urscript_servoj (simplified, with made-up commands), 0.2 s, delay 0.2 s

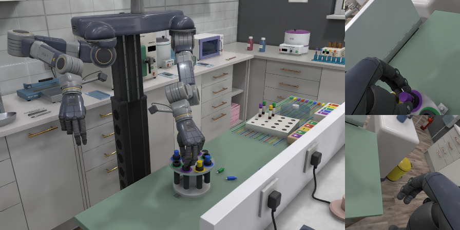R joints 106 101 -94 119 72 -52 46, 379 -440 246, 0 0 -100, 92 -39 0, 45, tips 15 17 124, 24 77 125, 7 77 126, -10 40 66, -21 39 60. L joints -33 52 -15 57 -7 -75 37, 569 -163 140, -1 -5 -100, -98 18 0, 10, tips 14 -33 125, 23 -58 125, 6 -58 125, -10 -43 56, -22 -42 51. Torso joints 702. Base. Camera 1278 -729 677, -75 54 -38, 59 80 -2
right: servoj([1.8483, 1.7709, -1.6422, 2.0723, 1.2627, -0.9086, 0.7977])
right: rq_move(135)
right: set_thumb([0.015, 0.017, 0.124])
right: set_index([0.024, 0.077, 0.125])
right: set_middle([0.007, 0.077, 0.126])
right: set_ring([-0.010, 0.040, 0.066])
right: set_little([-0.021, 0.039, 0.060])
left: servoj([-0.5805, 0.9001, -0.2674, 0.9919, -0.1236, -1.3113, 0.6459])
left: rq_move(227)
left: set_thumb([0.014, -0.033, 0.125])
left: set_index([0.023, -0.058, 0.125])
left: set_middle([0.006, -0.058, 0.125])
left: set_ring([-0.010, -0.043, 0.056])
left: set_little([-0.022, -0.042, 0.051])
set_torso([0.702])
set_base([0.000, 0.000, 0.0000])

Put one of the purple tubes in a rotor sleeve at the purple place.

right: rq_move(134)
left: servoj([-0.5809, 0.8964, -0.2679, 0.9841, -0.1250, -1.2993, 0.6490])
left: rq_move(210)
left: set_thumb([0.014, -0.029, 0.125])
left: set_index([0.024, -0.063, 0.125])
left: set_middle([0.006, -0.062, 0.126])
left: set_ring([-0.011, -0.043, 0.056])
